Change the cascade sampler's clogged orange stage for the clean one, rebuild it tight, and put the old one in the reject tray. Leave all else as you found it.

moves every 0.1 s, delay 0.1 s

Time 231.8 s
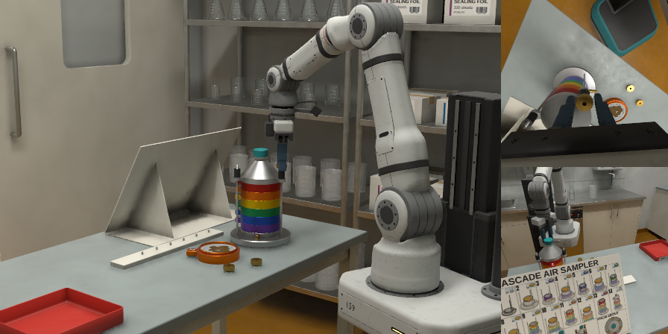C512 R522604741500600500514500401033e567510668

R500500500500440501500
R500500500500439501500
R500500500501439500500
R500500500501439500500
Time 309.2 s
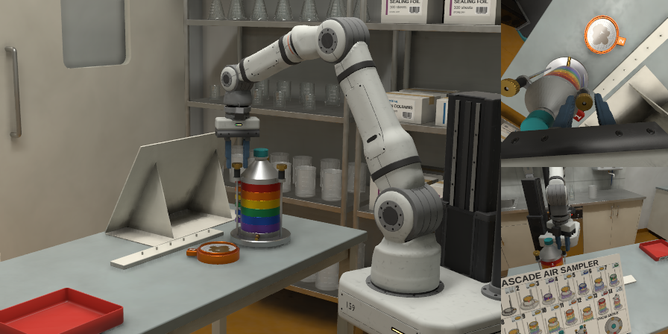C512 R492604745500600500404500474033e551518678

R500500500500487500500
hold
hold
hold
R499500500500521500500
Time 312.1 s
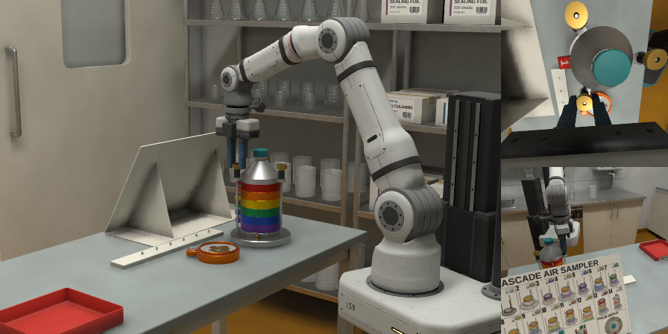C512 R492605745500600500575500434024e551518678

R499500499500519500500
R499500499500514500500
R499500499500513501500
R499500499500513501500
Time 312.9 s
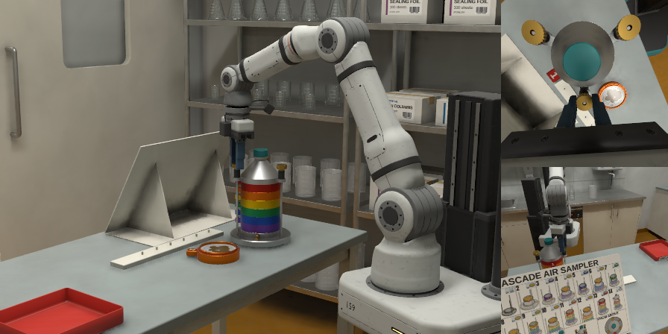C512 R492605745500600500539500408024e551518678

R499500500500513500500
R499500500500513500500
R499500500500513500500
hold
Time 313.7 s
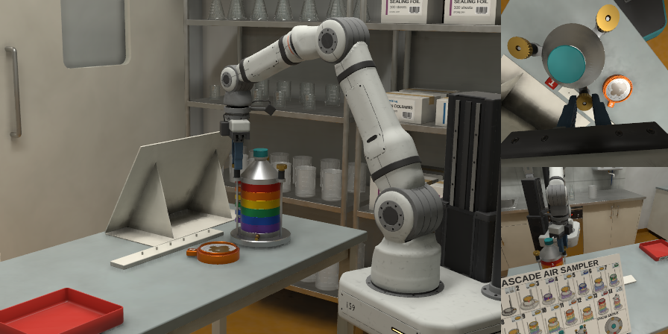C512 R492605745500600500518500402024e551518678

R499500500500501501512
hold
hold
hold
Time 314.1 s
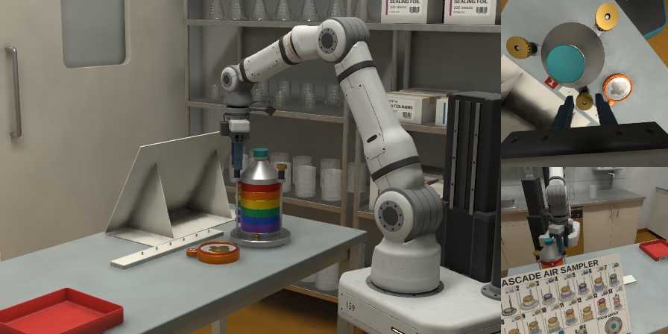C512 R492605745500600500517500401036e551518678

R501497500
R500488499
R501478499500496500500
R503475496500482500500
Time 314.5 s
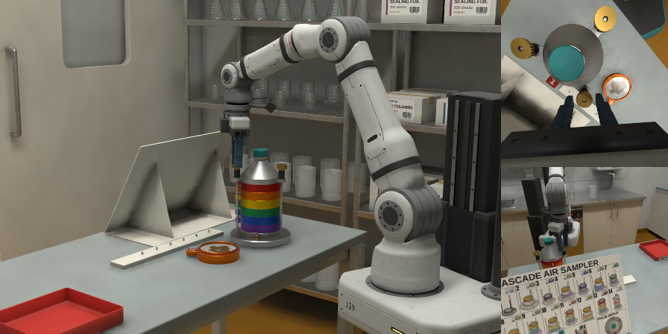C512 R492601745500600500517500402036e552517678

R506478492500465500504
R508488489500452500500
R509496488500445500500
R509500488501442500500
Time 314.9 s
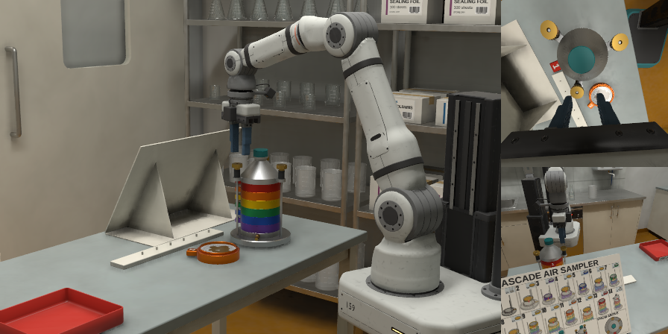C512 R495594741500600500566500425040e555515674

R510500488501441500500
R511500488500441500500
R511500490500441500500
R511500492500441500500
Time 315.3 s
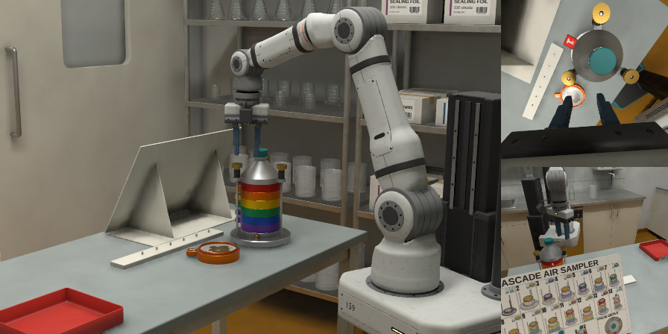C512 R499594736500600500600500502040e559512669

R512499492501441500500
R514500494501441500500
R515500496500441500500
R515500498500441500500
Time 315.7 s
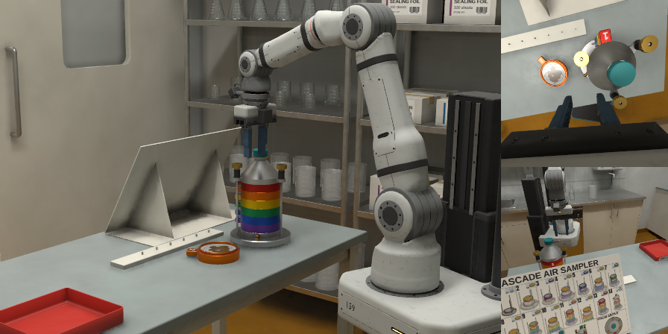C512 R505594733500600500563500578040e563510666

R514500501501441500500
R515500503501441500500
R514500505501441500500
R513500506500441500500
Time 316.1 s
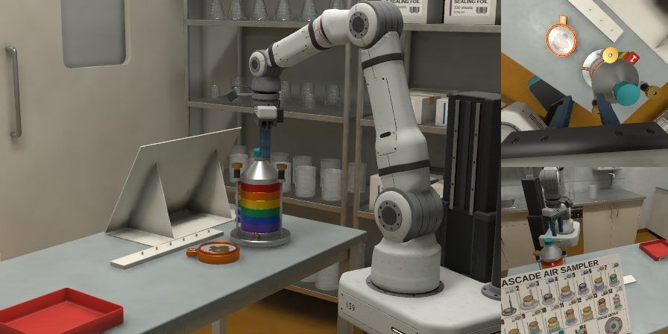C512 R511594734500600500481500598040e566509664

R513499506501441500500
R513500508501441500500
R513500509501441500500
R512500510501441500500
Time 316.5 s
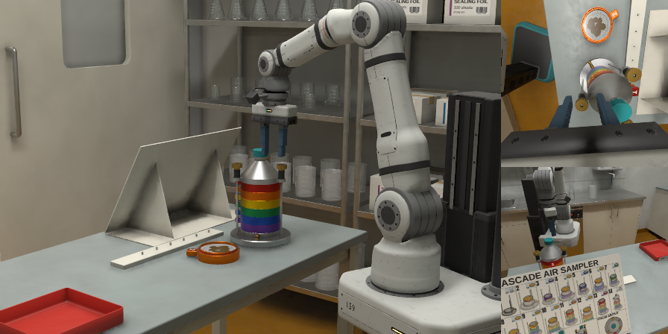C512 R517594737500600500413500549040e568509664

R512500510501443500500
R510505508501454500500
R507510505500468500500
R503508502500483500500
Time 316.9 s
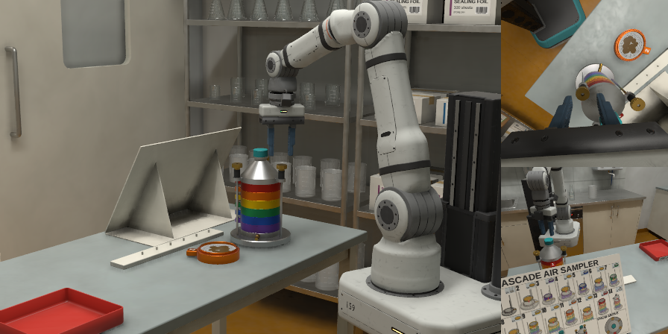C512 R521596741500600500402500478040e569509665

R500503501
hold
R500500500
R500501500500500500496
R500507499
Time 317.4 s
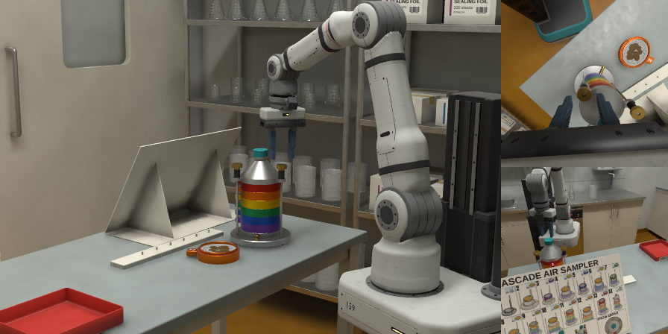C512 R522597741500600500405500469040e569509666

R500514499
R500517500
R500515500
R500508500
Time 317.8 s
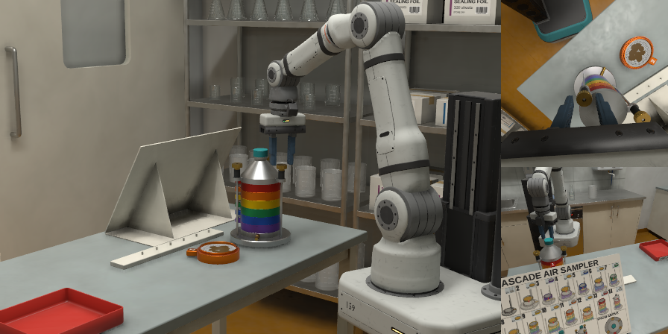C512 R522602741500600500405500469036e568509667

hold
R500500500
R500500500500500500464
hold
hold
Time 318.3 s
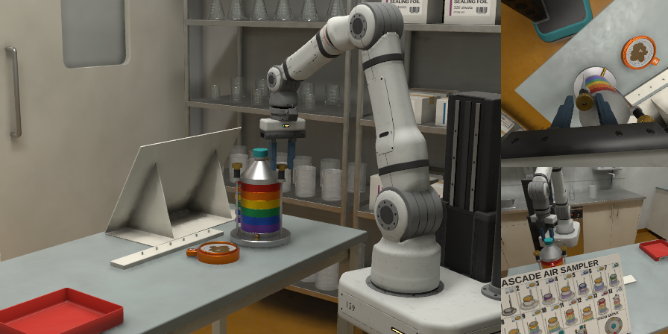C512 R522604741500600500405500469036e567510668

hold
hold
hold
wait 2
R500500500500522500500
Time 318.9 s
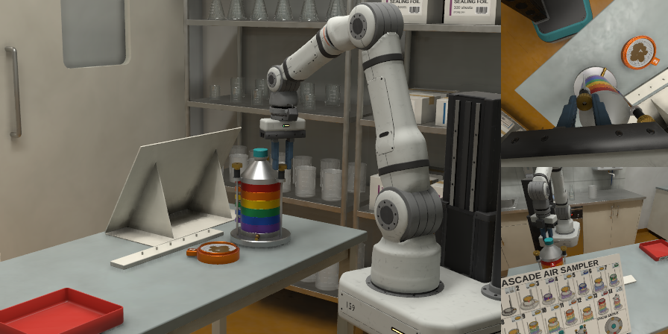C512 R522604741500600500405500469024e567510668

R500500500500543500500
R500500500500552500500
R500500500499553500500
R500500500499553500500
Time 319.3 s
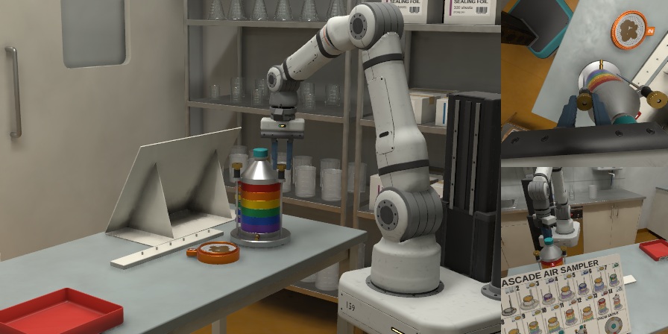C512 R522604741500600500402500518024e568510668

R500500500499553500500
R500500500499554500500
R500500500499554500500
R500500500499553500500
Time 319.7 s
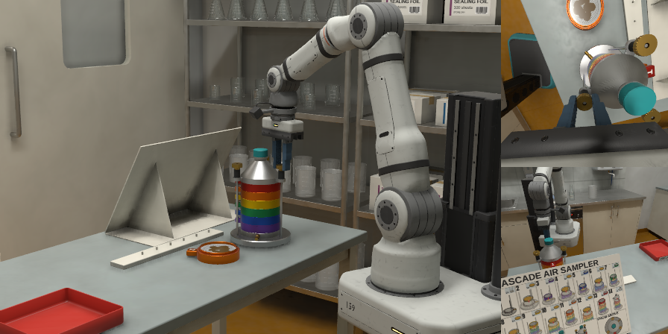C512 R522604741500600501443499582024e568510667

R500500500498553500500
R500500500498554500500
R500500500499554500500
R500500500499553500500
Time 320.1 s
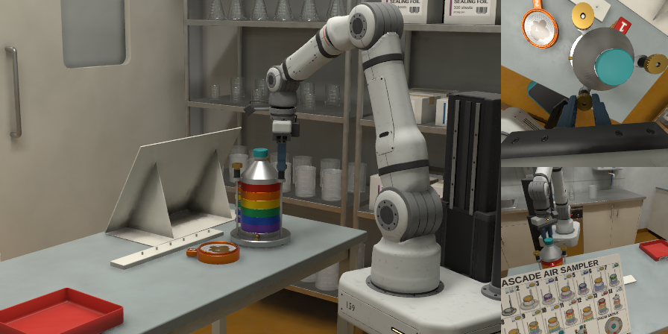C512 R522604741500600501517499599024e567510668

R500500500499553500500
R500500499499554501500
R500500499499554501500
R500500499499554501500
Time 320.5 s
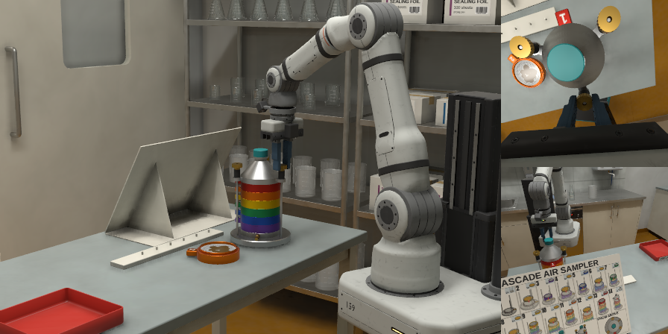C512 R522604741500600501581499558024e567510668

R500500499499554501500
R500500499499554501500
R500500499499553501500
R500500499499547501500
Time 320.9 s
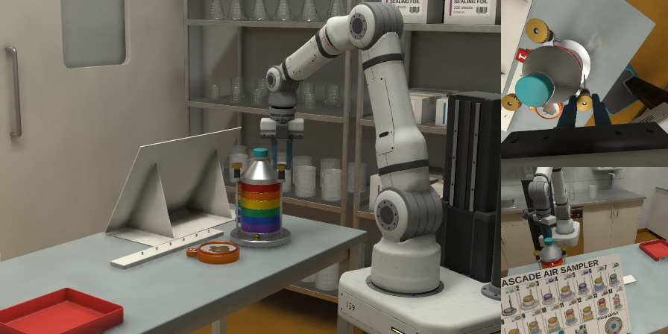C512 R522604741501600501599499484024e567510668

R500500499499539501500
R499500499499528501500
R499500499499519500500
R499500499499514500500
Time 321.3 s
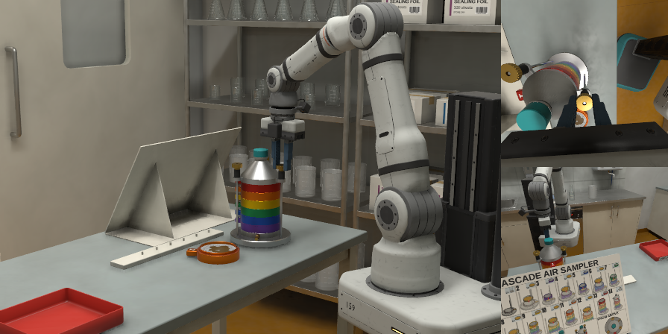C512 R522604741500600500575500434024e567510668

R499500499500513500500
R499500499500513500500
R499500499499513500500
R499500499499513500500
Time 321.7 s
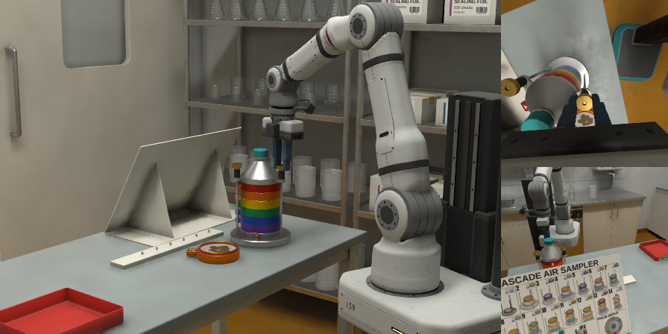C512 R522604741500600500562500421024e567510668

R499500500500513500500
R499500500500513500500
R500500500500514500500
R500500500500496500500
